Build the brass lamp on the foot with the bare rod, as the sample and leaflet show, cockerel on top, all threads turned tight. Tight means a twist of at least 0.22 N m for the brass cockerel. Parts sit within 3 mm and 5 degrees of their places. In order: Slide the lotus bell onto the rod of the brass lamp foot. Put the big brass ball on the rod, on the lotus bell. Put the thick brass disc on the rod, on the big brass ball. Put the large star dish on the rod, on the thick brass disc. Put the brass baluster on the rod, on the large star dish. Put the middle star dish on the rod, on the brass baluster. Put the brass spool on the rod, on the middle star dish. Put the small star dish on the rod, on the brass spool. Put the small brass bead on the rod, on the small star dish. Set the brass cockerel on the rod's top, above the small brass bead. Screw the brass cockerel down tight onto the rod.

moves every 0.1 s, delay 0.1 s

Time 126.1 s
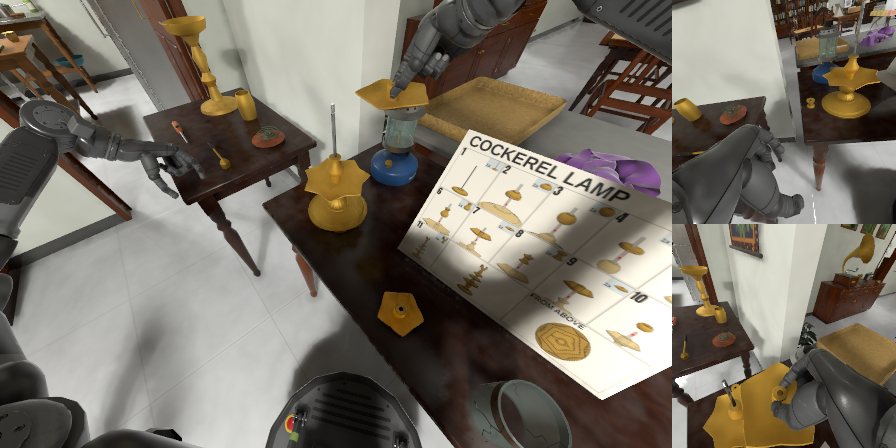C552 R525541355451587510521500598009t515530624i515563626m507545562r489542556l478542551e598526274 L404592355535591479448500415043t515493624i515413625m506457574r490459566l478461560e373566271

hold
hold
hold
hold
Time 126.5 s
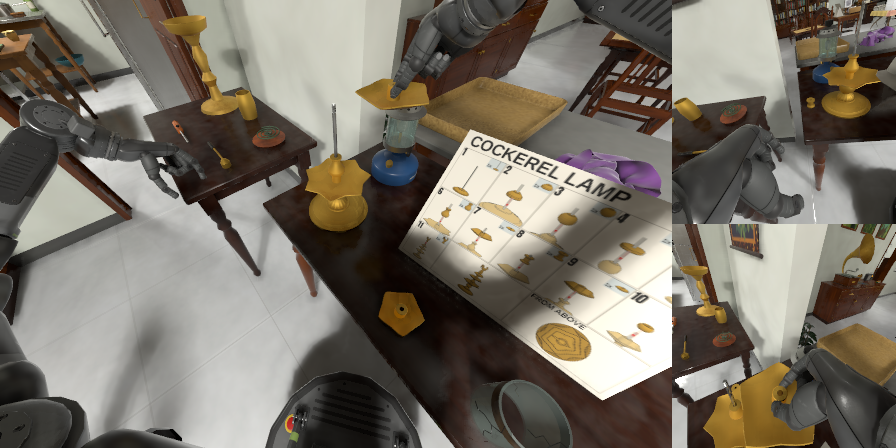C552 R525541355451587510521500598009t515530624i515563626m507545562r489542556l478542551e598526274 L405592355535591479448500415043t515493624i515413625m506457574r490459566l478461560e373566270

hold
hold
R489498501
R478498504
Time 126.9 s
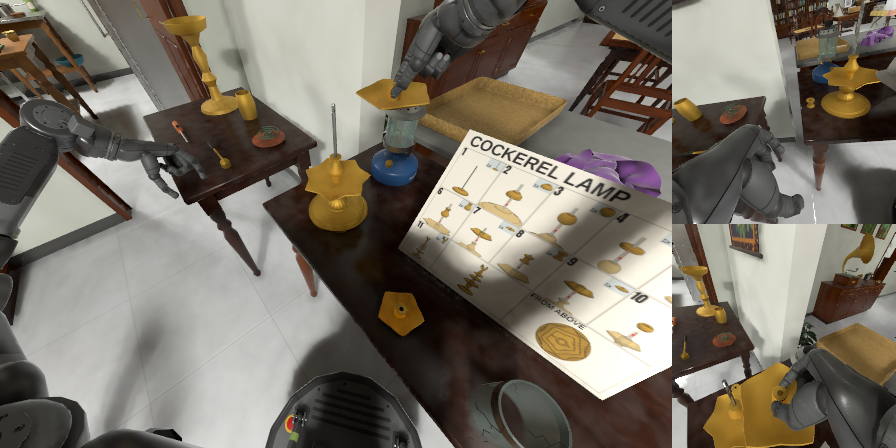C552 R525541355451587510521500598009t515530624i515563626m507545562r489542556l478542551e598526274 L405592355535591479448500415043t515493624i515413625m506457574r490459566l478461560e373566271

R465499506
R460499507
R458499508
R460499508e464494514
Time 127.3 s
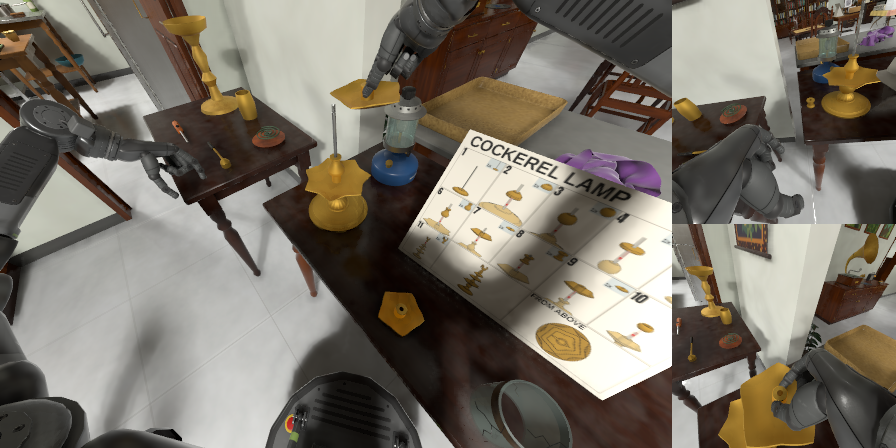C552 R511542358451587510520500598009t515530624i515563626m507545562r489542556l478542551e589525278 L405592355535591479448500415043t515493624i515413625m506457574r490459566l478461560e373566271

R466499506e468494510
R474499504
R485502502
R494506501
